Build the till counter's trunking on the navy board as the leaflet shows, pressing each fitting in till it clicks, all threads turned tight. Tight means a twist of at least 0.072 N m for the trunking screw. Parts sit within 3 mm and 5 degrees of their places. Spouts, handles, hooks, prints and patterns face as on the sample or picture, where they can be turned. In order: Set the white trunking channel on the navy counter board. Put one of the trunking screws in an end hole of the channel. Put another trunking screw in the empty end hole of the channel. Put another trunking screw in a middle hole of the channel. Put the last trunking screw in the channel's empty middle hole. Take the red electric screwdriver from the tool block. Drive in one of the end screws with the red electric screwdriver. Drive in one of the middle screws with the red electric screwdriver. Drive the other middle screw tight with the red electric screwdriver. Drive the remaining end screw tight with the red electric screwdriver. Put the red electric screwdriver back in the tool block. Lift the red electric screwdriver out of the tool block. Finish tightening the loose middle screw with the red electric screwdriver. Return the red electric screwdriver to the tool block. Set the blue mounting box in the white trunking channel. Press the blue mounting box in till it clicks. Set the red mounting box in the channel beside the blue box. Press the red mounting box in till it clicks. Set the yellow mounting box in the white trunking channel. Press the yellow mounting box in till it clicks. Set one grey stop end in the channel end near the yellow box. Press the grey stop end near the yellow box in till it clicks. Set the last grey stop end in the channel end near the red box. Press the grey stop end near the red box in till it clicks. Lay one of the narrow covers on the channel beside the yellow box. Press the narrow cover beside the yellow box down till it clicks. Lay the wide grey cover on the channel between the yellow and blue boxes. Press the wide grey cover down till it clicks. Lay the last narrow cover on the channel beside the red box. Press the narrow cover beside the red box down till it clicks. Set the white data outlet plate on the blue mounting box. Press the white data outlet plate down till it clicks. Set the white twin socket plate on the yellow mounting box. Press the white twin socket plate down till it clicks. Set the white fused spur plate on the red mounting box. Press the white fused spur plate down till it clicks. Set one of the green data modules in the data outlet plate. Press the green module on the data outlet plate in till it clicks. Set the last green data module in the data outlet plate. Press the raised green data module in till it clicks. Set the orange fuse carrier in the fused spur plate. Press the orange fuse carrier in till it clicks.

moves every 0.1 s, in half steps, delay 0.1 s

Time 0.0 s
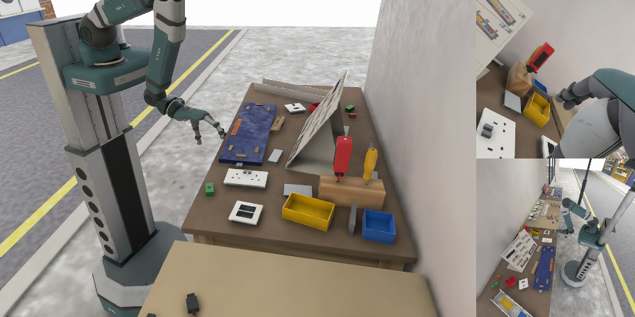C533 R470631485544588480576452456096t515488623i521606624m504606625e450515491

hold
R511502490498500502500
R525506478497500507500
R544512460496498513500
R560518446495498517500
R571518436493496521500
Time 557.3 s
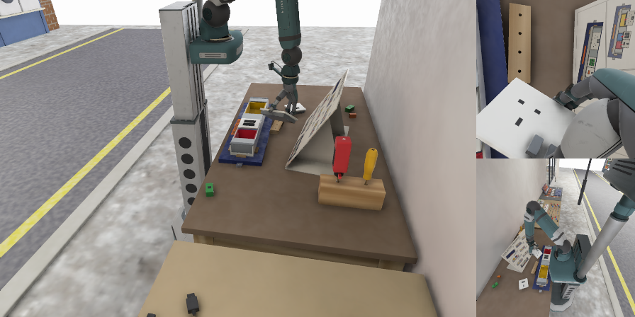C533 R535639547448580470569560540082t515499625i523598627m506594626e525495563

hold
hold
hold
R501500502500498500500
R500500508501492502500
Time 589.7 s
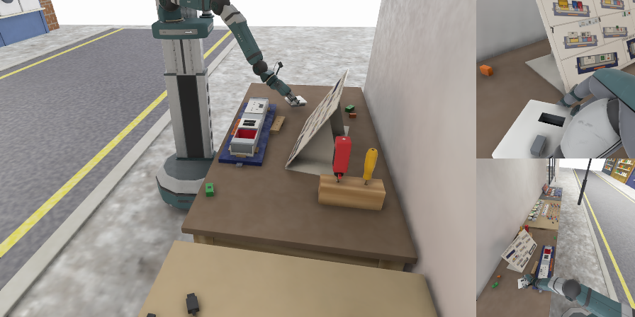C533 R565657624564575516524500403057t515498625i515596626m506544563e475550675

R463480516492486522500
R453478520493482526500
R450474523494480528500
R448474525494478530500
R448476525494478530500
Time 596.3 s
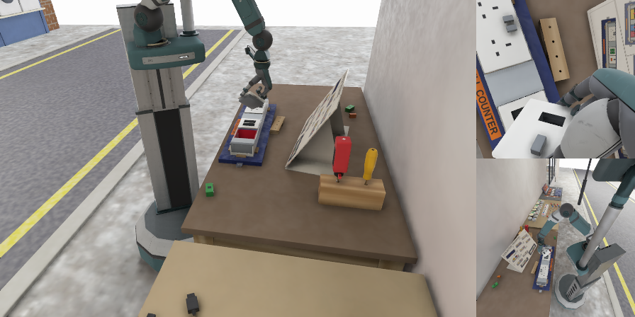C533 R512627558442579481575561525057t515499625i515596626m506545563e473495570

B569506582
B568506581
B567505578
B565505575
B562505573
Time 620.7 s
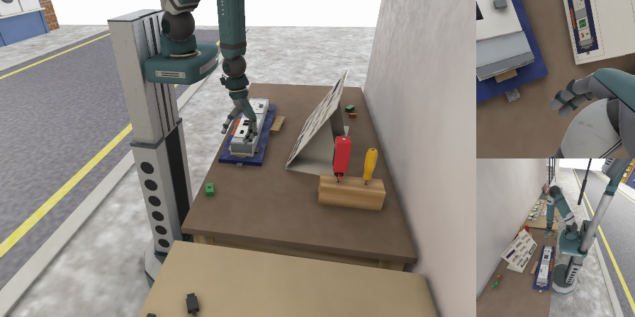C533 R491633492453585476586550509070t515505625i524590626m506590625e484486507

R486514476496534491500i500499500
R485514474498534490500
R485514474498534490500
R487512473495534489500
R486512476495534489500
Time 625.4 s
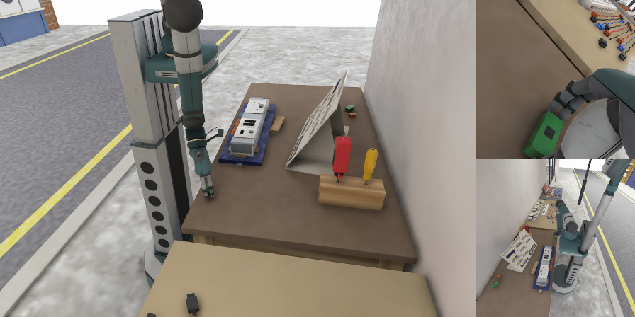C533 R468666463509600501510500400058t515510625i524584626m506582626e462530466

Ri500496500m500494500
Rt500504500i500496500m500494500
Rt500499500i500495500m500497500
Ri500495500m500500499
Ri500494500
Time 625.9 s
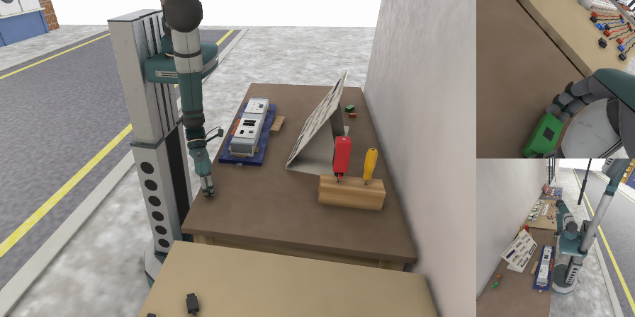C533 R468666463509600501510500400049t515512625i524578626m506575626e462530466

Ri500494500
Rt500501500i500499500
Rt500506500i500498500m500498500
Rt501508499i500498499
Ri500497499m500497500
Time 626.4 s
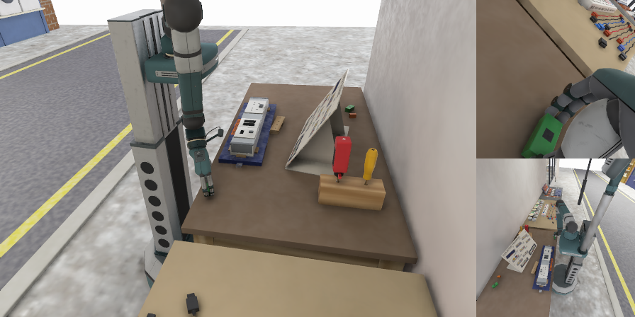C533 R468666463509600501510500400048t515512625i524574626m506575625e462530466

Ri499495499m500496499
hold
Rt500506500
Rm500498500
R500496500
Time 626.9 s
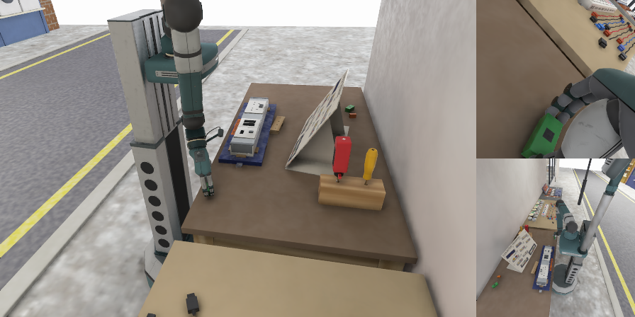C533 R468666463509600501510500400047t515512624i524573626m506574625e462530466

R500482500
R500466500
R501456502
R500454500
R500470500
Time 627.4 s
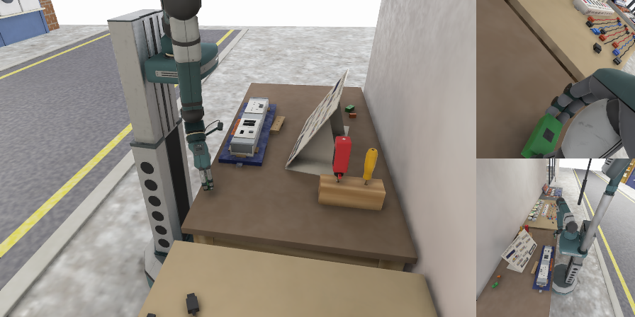C533 R468659463509600501510500400047t515512624i524573626m506574625e462523468

hold
hold
R500500500
R503500503498498501500
R519498509498492501500
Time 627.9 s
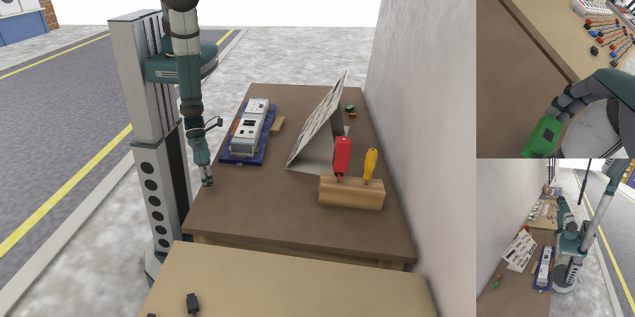C533 R468656463509600501510500400047t515512624i524573626m506574625e461519469

R540496518500486500500
R565492527500476500500
R583490537500470500500
R591490547500466500500
R592490550500464500500
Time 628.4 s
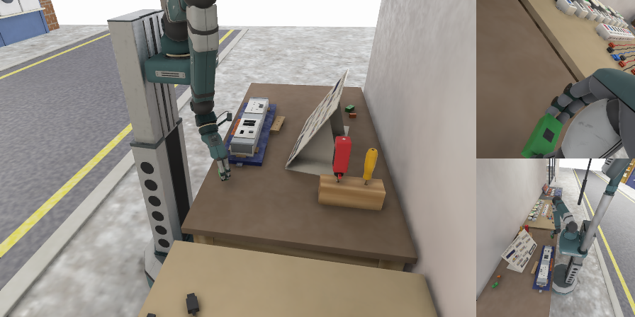C533 R483655470508600502529499404047t515512624i524573626m506574625e473518474

R590490556500464500500
R586490562500464500500
R578492563500466500500
R571492561500470500500
R559492553502474499500
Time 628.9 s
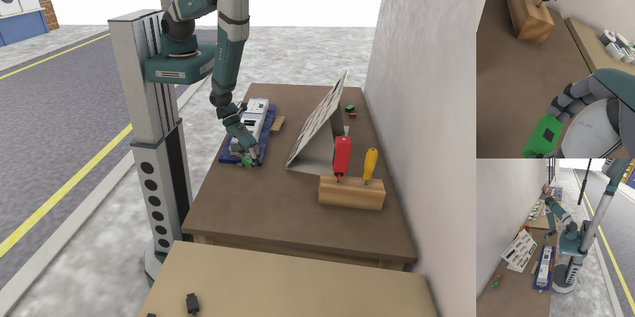C533 R504652485506600504558499419047t515512624i523573626m506574625e493515487

R545494540502482499500
R526498522502490499500
R510498509
hold
hold
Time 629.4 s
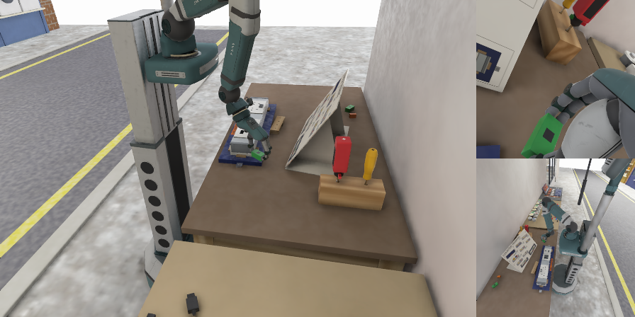C533 R512651492506600505567500426047t515512624i523573626m506574625e501513495

B499500500
B493500500
R500500500 B482500499
B469500497
B457500495
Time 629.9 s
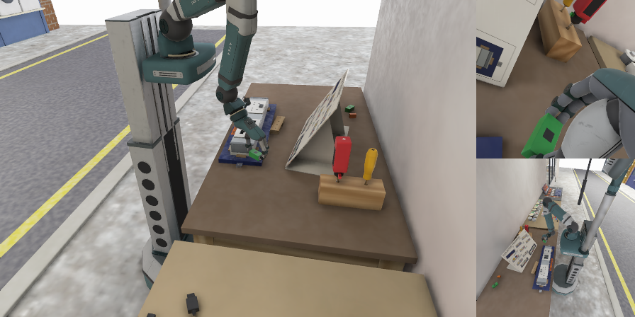C533 R508652493505600505567500426047t515512624i523573626m506574625e498513497

Ri500497500m500497499 B447500494
B441501494
B437501495
B436500497
B438500498
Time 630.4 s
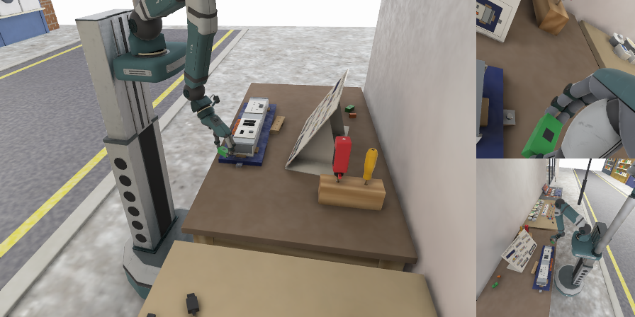C533 R477651500506600505566500425047t515512624i524574626m506574625e470513503

B443500496
B451501496
B461500497
B473500500
B486500500
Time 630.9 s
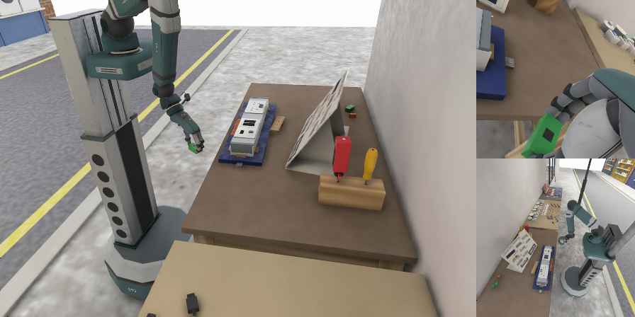C533 R450651508506600505565500424047t515512624i524574626m506574625e439513511

hold
hold
hold
hold
R501496502 B500500500
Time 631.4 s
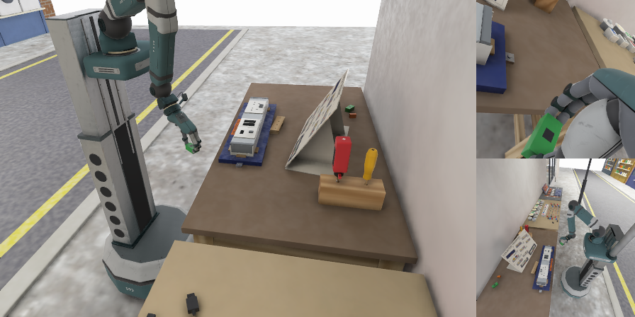C533 R450651508506600505565500424047t515512624i524574626m506574625e438513511

R509482505500496500500
R522470510500492500500
R549474526500484500500
R576484542500474500500
R593494550501470502500
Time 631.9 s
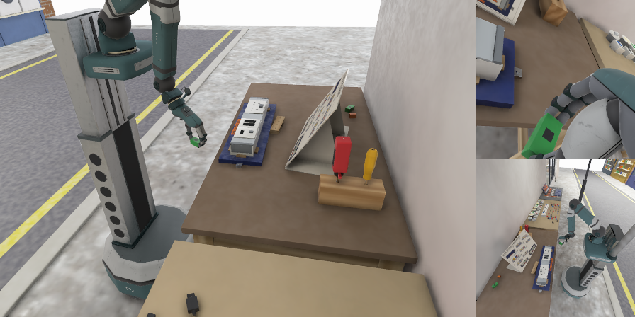C533 R457646511506600505571500430047t515512624i524574626m506574625e439507517

R596498553500470500500
R594498558500472500500
R589500565500472500500
R586500573500472500500
R580500580500472500500
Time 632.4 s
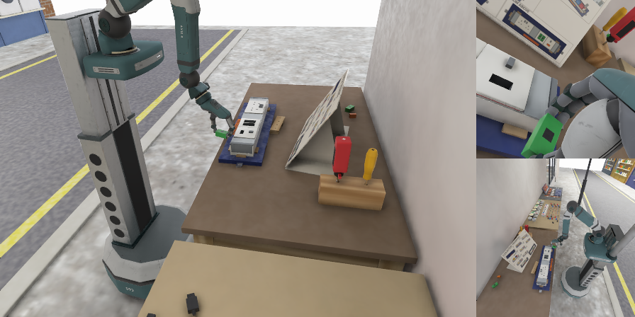C533 R483646528502600506589501454047t515512624i524574626m506574625e450506537

R575498585500472500500
R569498585500474500500
R564500579500478500500
R556500571502482499500
R543500557501486497500
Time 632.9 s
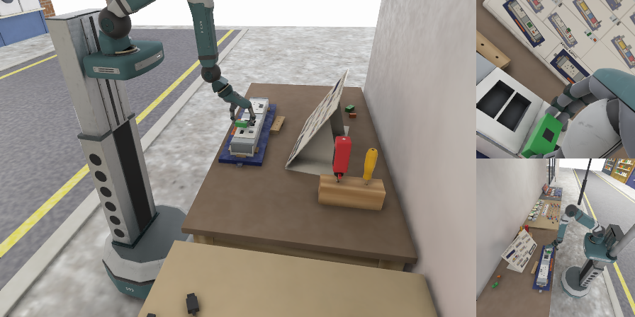C533 R500646547501600506596501473047t515512624i524574626m506574625e455506549

R532500542499488498500
R517500523
R506498508
hold
Rt502507500i500496499
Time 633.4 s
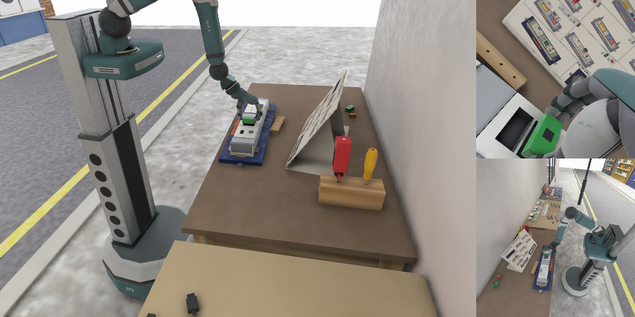C533 R505646554501600506598500480047t515512624i524574626m506574625e456508555

hold
R501504502
R502508499502502499500
R502510499
R500510500
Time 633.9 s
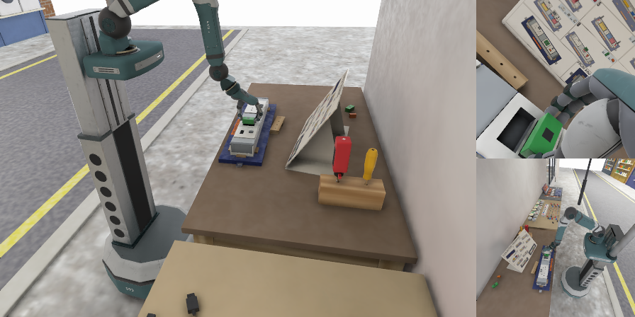C533 R506647554501600506598500479046t516512625i524573626m506573625e457508555

R500510500t499507499
R500508500
R500508500499500498500
R500508500
R500506500
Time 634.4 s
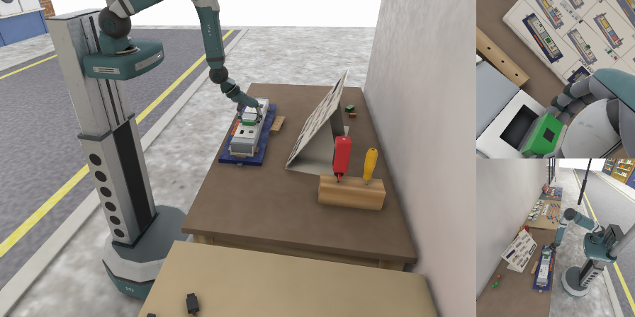C533 R506649554502600506598499479046t515512624i524573625m506574625e458511555

hold
hold
hold
Rt501503500i500498500m500499500
Rt499500500i500499500m500499500
Rt500498500i500502500m500502500
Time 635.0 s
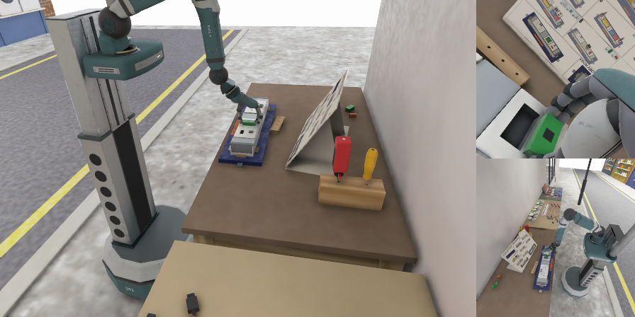C533 R506650554502600506598499479047t515512624i524574626m506574625e458512555

Rt500496500i500504500m500504500
Rt500494500i500511500m500510500
Rt500497500i500509500
Rt500501500
hold
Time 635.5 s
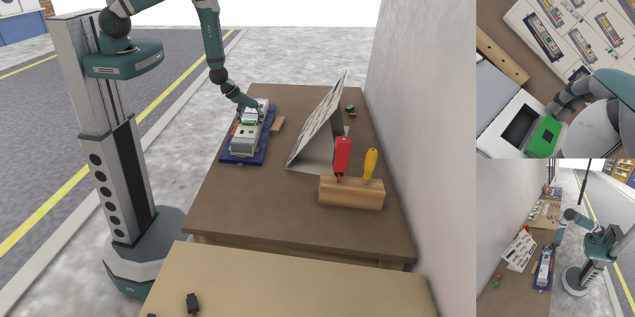C533 R506650554502600506598499479062t515507624i524584626m507583625e458512555

Rt500503500
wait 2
R500480500
R502464499
R516472497498496501500
R533492496495492502500
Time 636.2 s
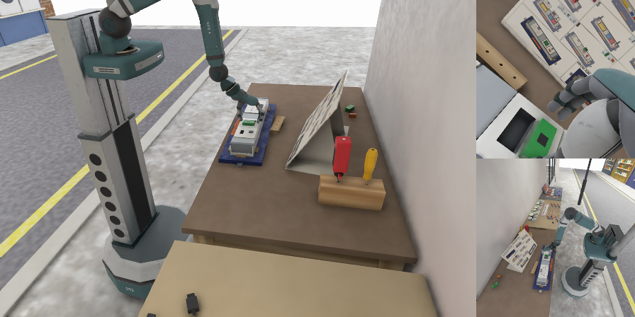C533 R506646554502600506598499479060t515510624i524584626m507584625e457508555

R548504494492490501500
R548508494492490501500
R531514495494492501500
R513520499
R503520501
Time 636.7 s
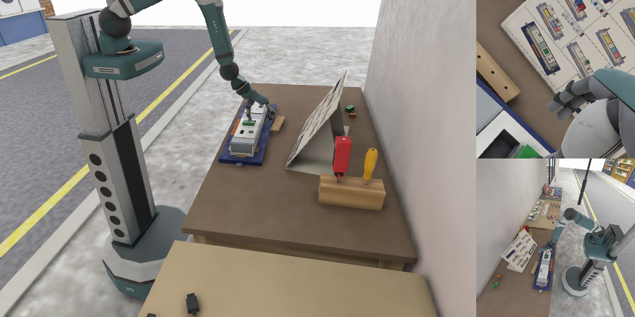C533 R516647553500600501599500487060t515510624i524584626m507584625e458511556

R500518500
R497520499t501500500
R500520500
R498524501t502502501
R497528499t502503501
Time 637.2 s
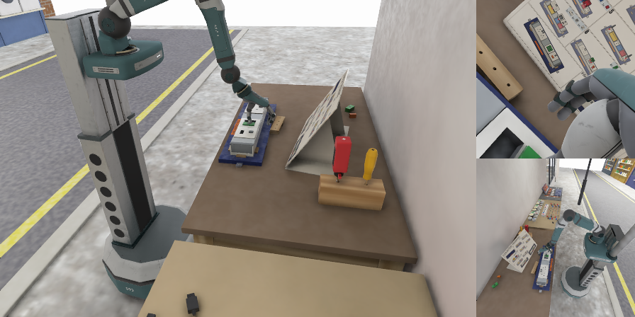C533 R516649553500600501599500488061t514508624i524584626m507584625e460514555

hold
Rt503505501
Rt503505501
hold
R496524500t503506501
R496506500t504506501
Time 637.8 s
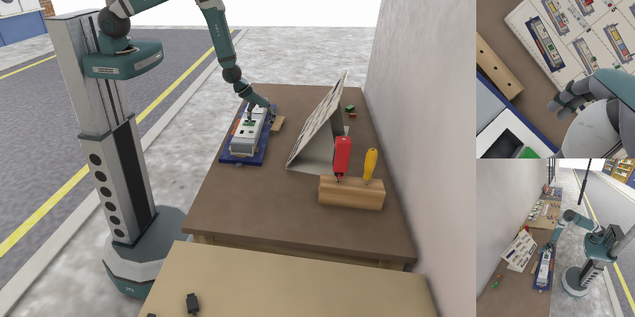C533 R517650553498600501599502488062t514508624i524584626m507584625e460514555

R496486500t504500501i500506500m500506500
R499464498t504497501
R499450498t500494500
R497466497t498495499
R499488498
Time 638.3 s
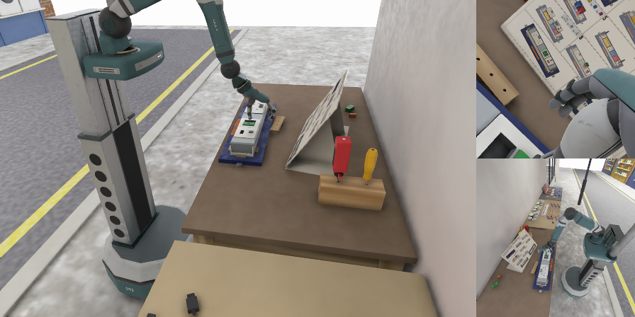C533 R516643553500600500599500488068t517507625i524590626m507589625e457508556

hold
hold
hold
Rt500498500i499502500m499495499
Rt500493500i496508500m498478491
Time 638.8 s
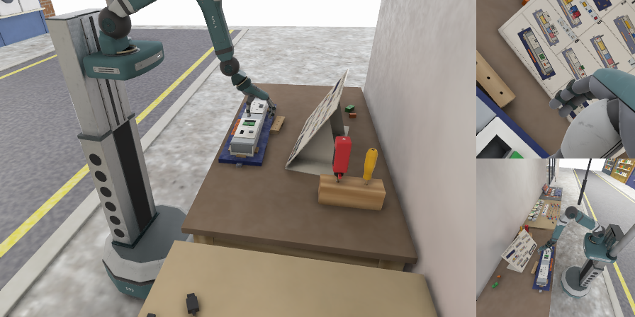C533 R516642553501600500599499488071t515504624i524590626m507590625e456507556

Rt500488500i494512499m499458470
Rt500487499i494512498m500462456
Rt500491498i495507498
Rt500496499m501494482
Rm501498493
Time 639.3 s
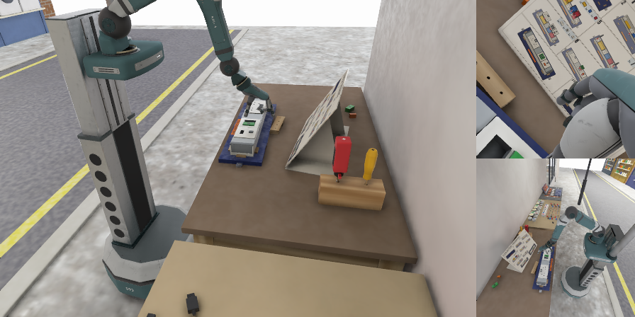C533 R516642553501600500599499488071t515489623i516605624m505544581e456507556

Rm501500495
hold
hold
hold
B500500501
B500500508
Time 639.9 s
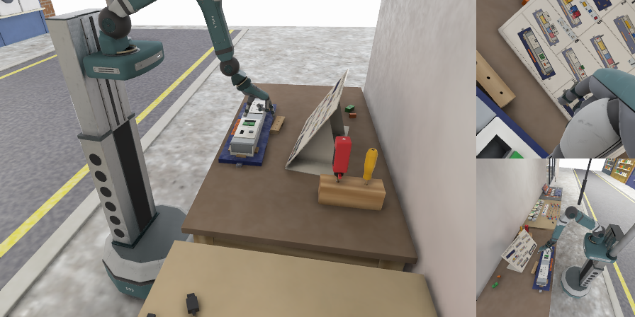C533 R516642553501600500599499488072t515488623i516605624m507543575e456507556

B500500521
R499500503 B500500535
B500500547
R501500502 B500500558
R501500502500500500500 B500500567
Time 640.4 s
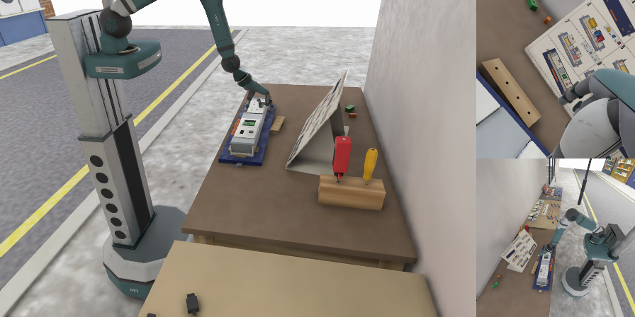C533 R517642570501600501600499499072t515488623i516605624m507543575e457507564

B500500572
B500500575
B500500576
B500500574
B500500568
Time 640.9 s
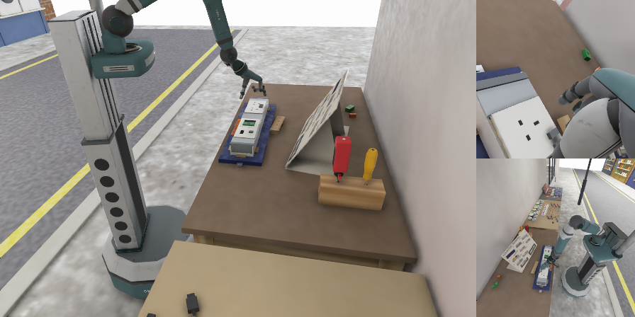C533 R510642614500600501596500529072t515488623i516605624m507543575e454507593

B500500560
B500500551
B500500540
R500500498 B500500527
B500500514
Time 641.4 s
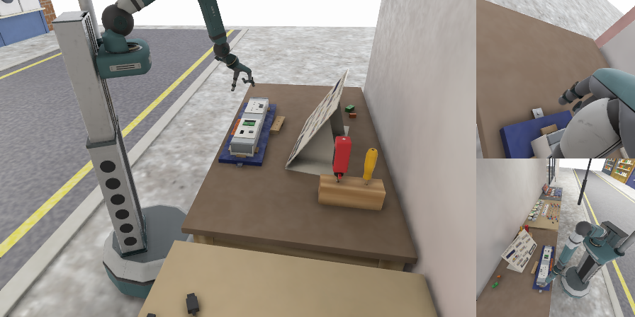C533 R500642637500600501589499545072t515488623i516605624m507543575e449507606

R502500498
hold
hold
hold
hold
hold
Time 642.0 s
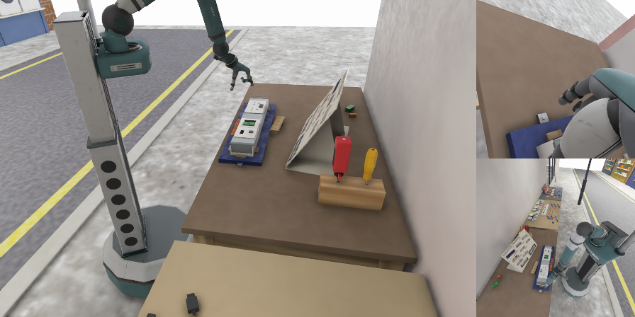C533 R500642639500600501589499546072t515488623i516605624m507543575e448507607

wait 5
B501500501
B507500500
B517500499
B529500497
B540500496
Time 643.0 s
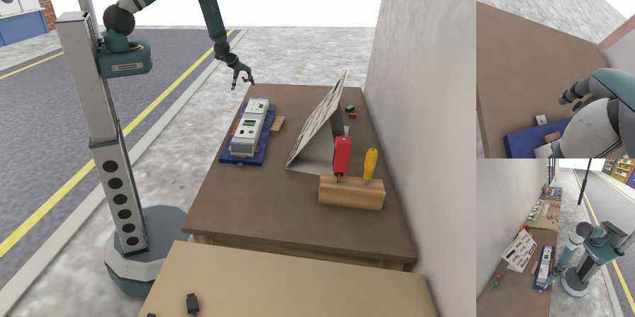C533 R504642640501600501589499546072t515488623i516605624m507543575e455507609

B549500495
B556500495
B562500494
B565499493
B566499493
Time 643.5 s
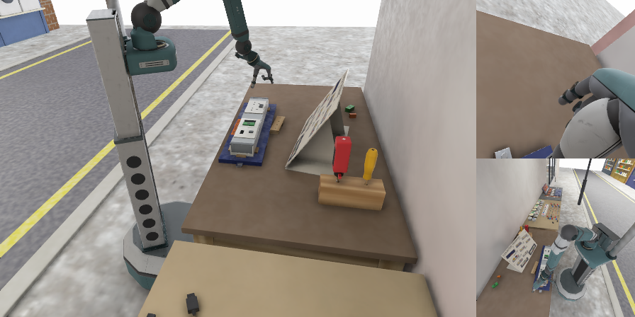C533 R529642645500600501590499544072t515488623i516605624m507543575e478507615

B565500495
B562500496
B558500495
B551500495
B542500496
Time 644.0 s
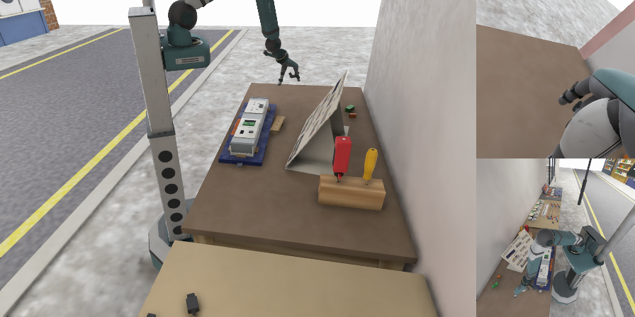C533 R564642651500600501591500542072t515488623i516605624m507543575e511507622

B532500496
B520500498
B508500499
hold
hold
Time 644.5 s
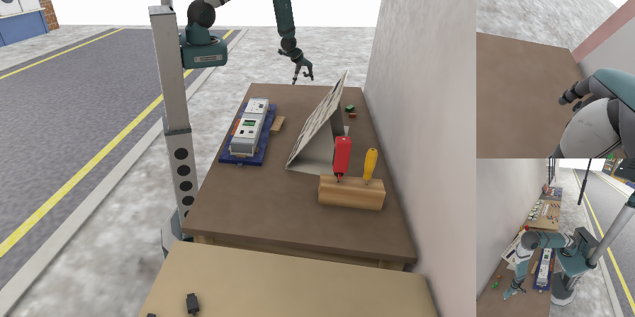C533 R580642654500600501591500541072t515488623i516605624m507543575e526507625

hold
hold
hold
hold
hold
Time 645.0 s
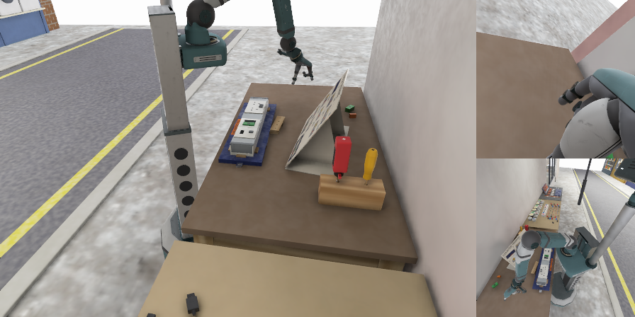C533 R579642654500600501591500541072t515488623i516605624m507543575e526507625

hold
hold
hold
hold
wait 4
R520504488496498498500t500503501i500495502
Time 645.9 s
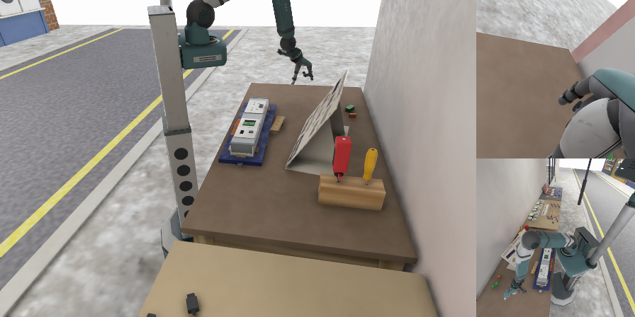C533 R579642654500600501591499541072t515488623i516605624m507543575e526507625

R539508477493494493500t500511501i500489502
R561514464487490488500t500511501
R579516454484488486500t500510500i500491500
R585518448482486486500t500503500i500497500m500500499
R587520449480486485500t500504500i500497500m499500500
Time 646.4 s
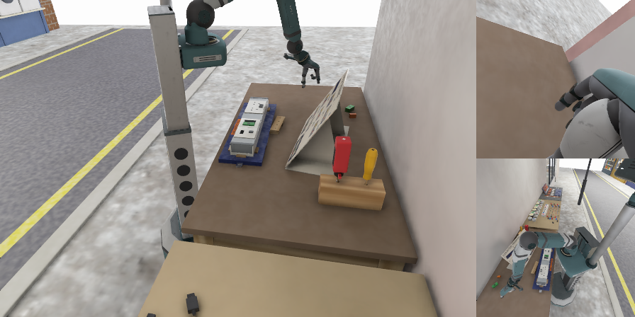C533 R591645646508599492588497547054t515500624i516593626m507543575e531512621

R589520447480486485500t500504500i500497500m500500499
R589520447480486485500t500506500i500495500m500500497
R588518447478484485500t500502500i500499500m501500500
R586518446478484485500t499499500i499501500m500500501
R579518452479486487500
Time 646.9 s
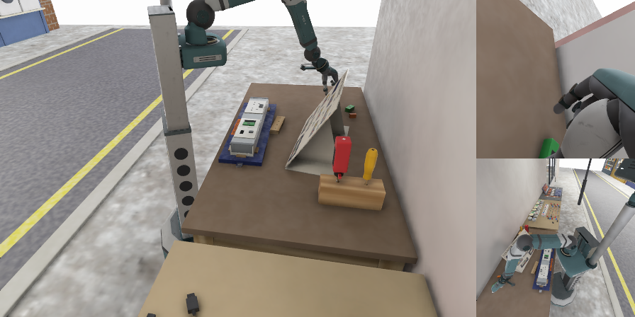C533 R616650632522594476580497560046t515505624i516588626m507543572e538525614

R570516457481488490500t500499500
R555512467485490490500
R540510475489492493500
R522506487
hold
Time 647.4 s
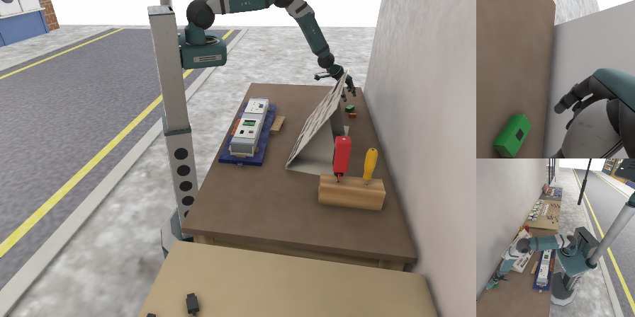C533 R633654622534587464573500568048t515504624i515590626m506544574e542537609

hold
R500498500
hold
hold
R500516500
R500534500498498500500
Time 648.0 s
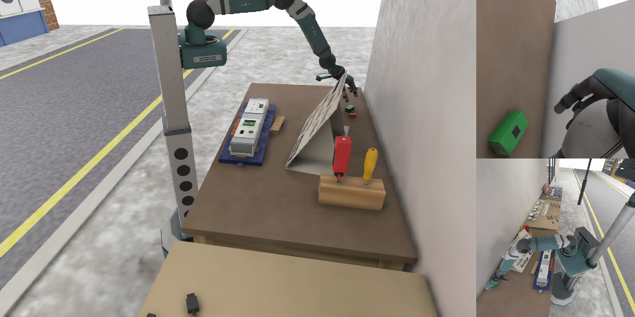C533 R634654621534587464573500569048t515504624i515590626m506544574e542538608

R500546500
R500548500
R498540500
R498528500500500498500
R500516500
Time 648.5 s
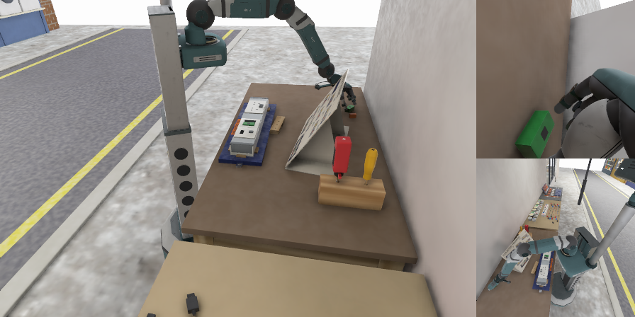C533 R634665621535586463572500569048t515504624i515590626m506544574e543548608

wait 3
Rt500504500i500497500
hold
Rt500504500i500497500
Rt500504500i500496500
Rt500504500
Rt500504500i500496500
Rt500504500i500496500
Ri500496500
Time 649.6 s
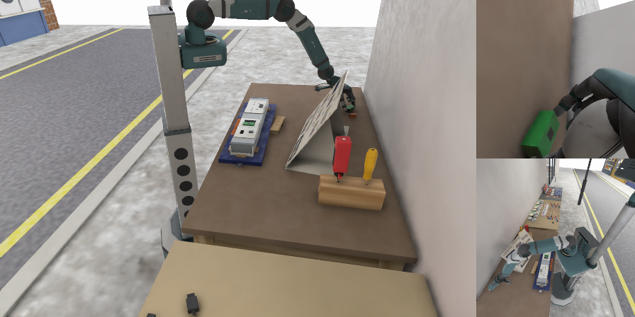C533 R634666621535586463572500569038t515511624i515584626m506544574e543550608

Rt500503500i500496500
Rt500503500i500495500
Rt500504500i500495500
Rt500504500i500494500
Rt500503499i500496499
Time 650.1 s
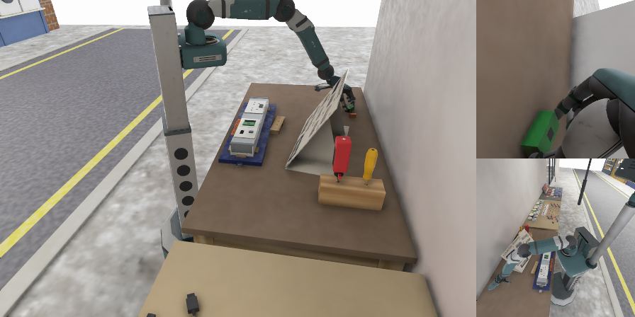C533 R634666621535586463572500569030t515515625i515577626m506544574e543550608

Rt501504499m500500497
hold
Ri501497500m500500497
Rt500503500m500500497
hold
Rt499504500i500495499m500500498
